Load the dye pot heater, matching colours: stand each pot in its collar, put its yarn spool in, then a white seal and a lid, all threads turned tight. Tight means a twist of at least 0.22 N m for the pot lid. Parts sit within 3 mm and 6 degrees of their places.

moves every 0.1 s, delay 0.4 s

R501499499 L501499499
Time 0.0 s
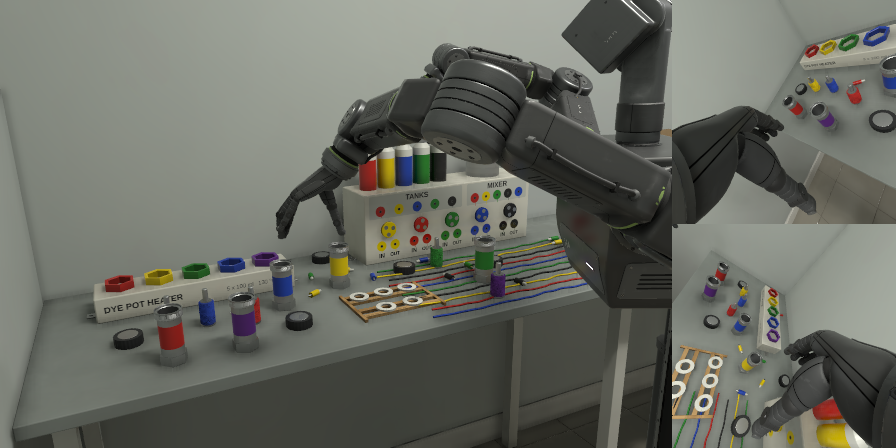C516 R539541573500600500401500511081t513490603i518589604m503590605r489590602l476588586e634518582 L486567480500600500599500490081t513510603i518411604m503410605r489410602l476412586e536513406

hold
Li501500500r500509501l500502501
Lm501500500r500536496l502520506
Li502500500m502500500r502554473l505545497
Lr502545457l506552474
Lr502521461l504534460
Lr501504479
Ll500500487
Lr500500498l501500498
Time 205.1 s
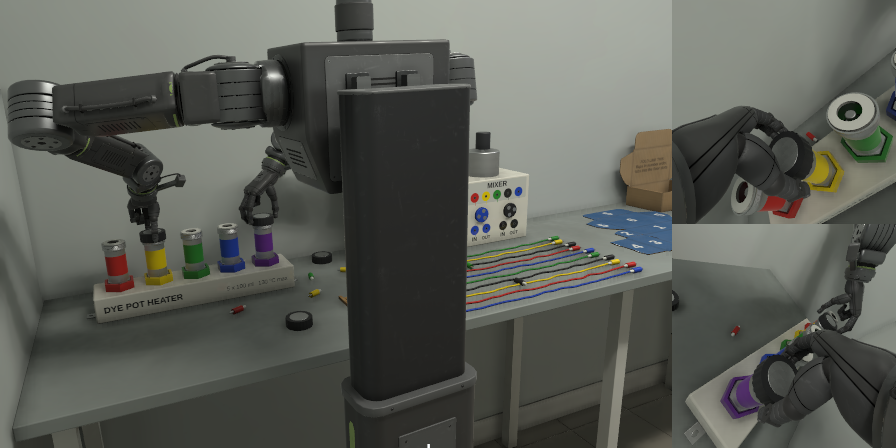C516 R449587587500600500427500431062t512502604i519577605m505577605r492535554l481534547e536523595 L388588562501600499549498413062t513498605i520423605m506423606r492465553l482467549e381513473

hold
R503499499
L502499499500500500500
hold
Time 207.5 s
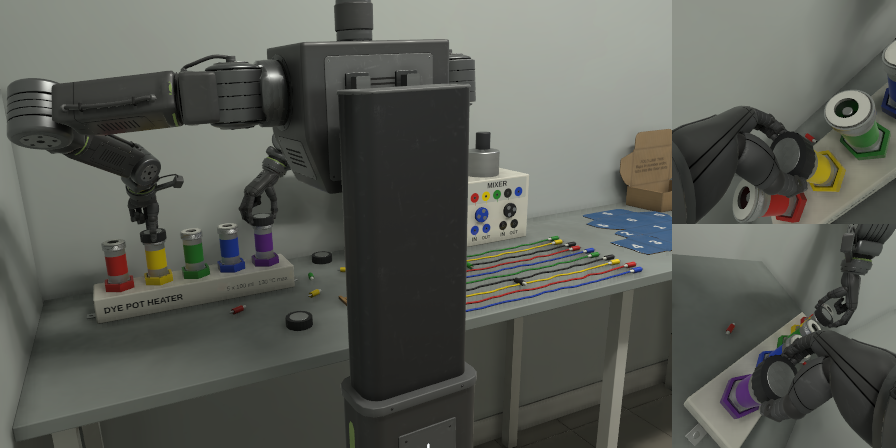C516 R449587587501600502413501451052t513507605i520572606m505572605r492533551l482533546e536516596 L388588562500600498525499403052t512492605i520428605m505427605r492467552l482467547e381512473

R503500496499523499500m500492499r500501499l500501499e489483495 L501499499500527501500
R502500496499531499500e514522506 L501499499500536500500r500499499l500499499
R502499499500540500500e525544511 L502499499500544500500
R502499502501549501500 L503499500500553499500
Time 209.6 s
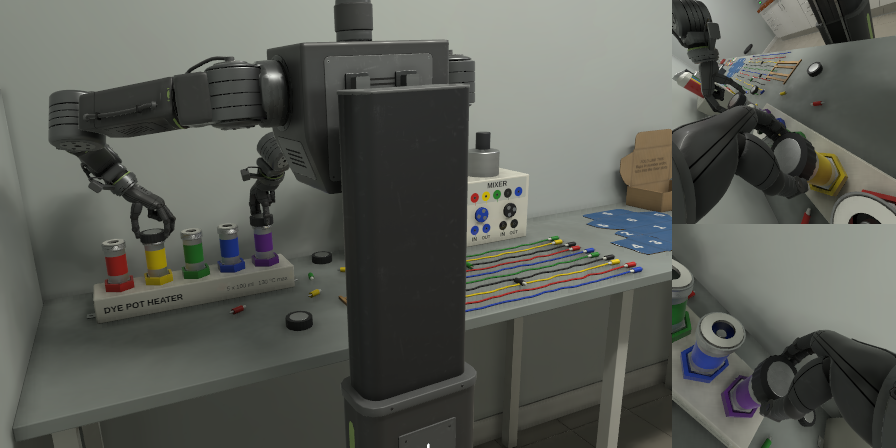C516 R449587587501600500452500588053t513507605i520573605m505572605r491536547l482535543e526514593 L388588562500600500400500495053t512494605i521428605m506428605r491464547l482465543e384517498

R503499499500441501500i500502500 L501499499500434500500t500502500i500497500m500498500r500500501l500500501
R503500498499440501500r500500501l500500501e502462499 L502499498501432500500t500501500i499498500r500501502l501502502e495485458
R502499499499449501500r500499503l500499503e485455493 L503498499502443500500r500501505l501502504
R501497502499462501500m501500500e477459490 L503497499502457500500r500500504l500501503
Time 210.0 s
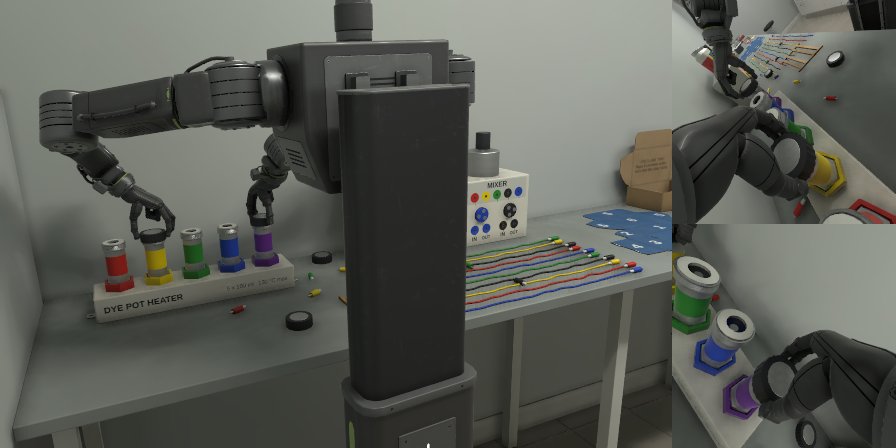C516 R449587587501600500430501572058t513505605i520575605m505574605r491536547l482535543e530512594 L388588562500600500405500468058t512496605i521426605m506425605r491465547l482465543e383516491

R500496503500472502500e490485496 L502498499502467499500r500500503l500500502e499493489
R499497502501476502500r500500502l500500501e508517504 L502499499501471499500r500500502l500500501
R500499500501475501500l500500501 L503499500500471499500l500500501
R503500499500469500500l500500501e526561508 L503499500500467500500r500500502l500500501e501500499
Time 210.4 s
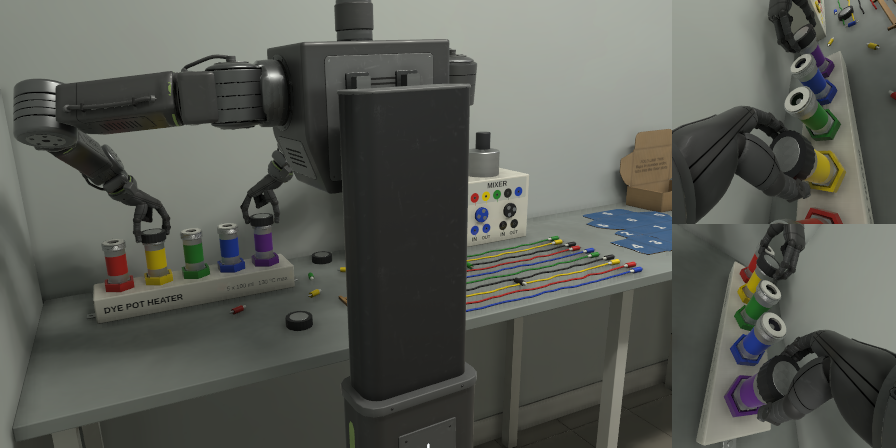C516 R449588586502600500401502513062t513502605i520577605m504577605r491535548l481535544e533502595 L387588562499600499452498412062t513498605i520423605m506423605r492466550l482467545e381511476

R504499500499463500500r500500502l501498503 L503499500500460500500l500500501
R504500500499457500500 L502499500500453501500r500500502l501500501
R502500499500450501500 L500498500501444501500l501500501
R501500498500444501500r500500502l500500502e466528487 L499498501501436501500m499500500l501500501
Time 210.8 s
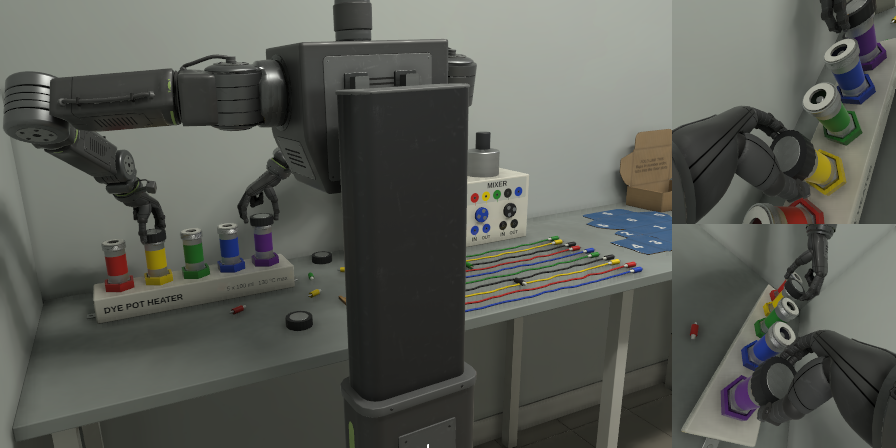C516 R448587587500600501402500481062t513502605i520577605m505577605r491535551l481534546e533502595 L387588562500600500487500401062t513498605i520423605m506423605r492466553l482467547e381509473

R501500499500439501500e451516482 L499498501502431501500l500500502
R501499499500440500500e442504478 L501498501501433501500
R501499499500457500500r500500501 L502498500501452501500
R501498499500477500500r500499501 L502498500500474501500
